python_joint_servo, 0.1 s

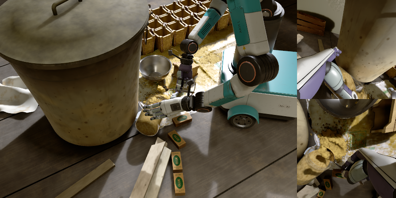R joints 23 15 -57 74 36 -32 122, 321 97 105, 3 95 -32, 5 -32 -94, 0, tips 16 41 121, 24 53 121, 6 55 122, -8 29 64, -17 31 56. L joints -4 40 -29 85 63 34 43, 383 268 196, 58 -63 -51, -74 -67 0, 93, tips 15 37 105, 21 -130 99, 4 -132 103, -13 -132 99, -32 -124 76. Torso joints 6. Camera 183 1193 1204, 18 -67 -72, -98 -22 -4
right.servo_j([0.410, 0.259, -0.991, 1.289, 0.629, -0.559, 2.133])
right.gripper.move(0.000)
right.move_thumb(0.016, 0.041, 0.121)
right.move_index(0.024, 0.053, 0.121)
right.move_middle(0.006, 0.055, 0.122)
right.move_ring(-0.008, 0.029, 0.064)
right.move_little(-0.017, 0.031, 0.056)
left.servo_j([-0.070, 0.695, -0.515, 1.476, 1.101, 0.587, 0.747])
left.gripper.move(0.093)
left.move_thumb(0.015, 0.037, 0.105)
left.move_index(0.021, -0.130, 0.099)
left.move_middle(0.004, -0.132, 0.103)
left.move_ring(-0.013, -0.132, 0.099)
left.move_little(-0.032, -0.124, 0.076)
torso.move(0.006)

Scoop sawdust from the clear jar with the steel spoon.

right.servo_j([0.410, 0.259, -0.991, 1.289, 0.627, -0.559, 2.133])
right.move_thumb(0.018, 0.053, 0.116)
right.move_index(0.022, 0.046, 0.118)
right.move_middle(0.006, 0.051, 0.120)
right.move_ring(-0.008, 0.029, 0.063)
right.move_little(-0.017, 0.031, 0.057)
left.servo_j([-0.013, 0.763, -0.648, 1.478, 1.236, 0.665, 0.689])
left.move_index(0.021, -0.131, 0.099)
left.move_ring(-0.013, -0.133, 0.100)
